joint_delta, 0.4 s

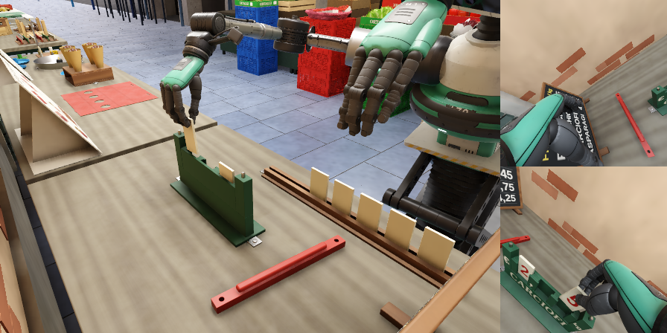R joints 120 67 -95 78 97 -61 5, 641 -393 1002, 4 11 -99, 99 14 6, 1, tips 16 40 124, 21 57 125, 4 54 125, -13 51 121, -28 52 110. L joints 123 20 -77 78 -107 94 -124, 599 22 1125, 0 0 -100, -100 0 0, 96, tips 15 12 123, 21 -106 124, 4 -106 125, -13 -107 122, -28 -104 102. Torso joints 169. Camera 1007 235 1292, -57 -65 -50, -74 67 -3

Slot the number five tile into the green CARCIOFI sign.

R492495484530439510528499t499517493i499488496m500496498r501498499l500500500
